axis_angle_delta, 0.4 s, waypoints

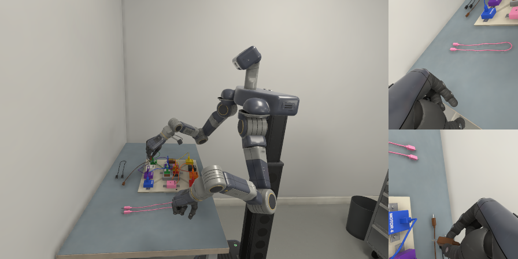R 538 -133 983, 31 -32 -89, 74 67 1, 1, tips 15 35 125, 16 57 126, 7 45 63, -10 43 56, -22 41 51. L 360 367 964, -8 -11 -99, -82 57 0, 9, tips 14 -30 124, 15 -64 125, 6 -44 74, -10 -40 66, -21 -39 60. Base. Camera 427 1032 1485, -11 -96 -27, -99 10 5

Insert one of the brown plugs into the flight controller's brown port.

right position: -6.4 -2.1 -1.2; rotation: -0.11 -0.07 -0.99 28.4; gripper: 0.0; thumb: 0.2 1.8 -0.7; index: 0.3 -1.8 -0.8; middle: 0.0 0.0 -0.1; ring: 0.0 0.0 0.0; little: 0.0 0.1 -0.1
left position: 0.0 0.0 0.0; rotation: 0.87 0.48 -0.05 0.1; gripper: 0.9; thumb: 0.0 -0.1 0.0; index: -0.1 0.0 0.0; middle: 0.0 0.0 0.0; ring: 0.0 0.0 0.0; little: 0.0 0.0 0.0
base: 0.0 0.0 0.0
